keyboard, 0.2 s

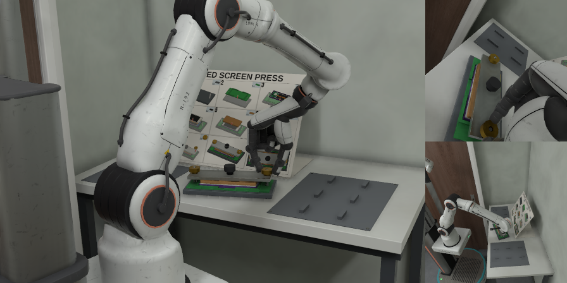R 124 453 1338, -5 100 3, -88 -6 47, 11, tips 19 43 177, 22 87 178, 9 63 98, -14 58 88, -31 57 79. Base. Camera 519, -1 27 96, 100 3 0

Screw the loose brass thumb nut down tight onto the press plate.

> z4 thumb -5 -19 4 index -1 19 4
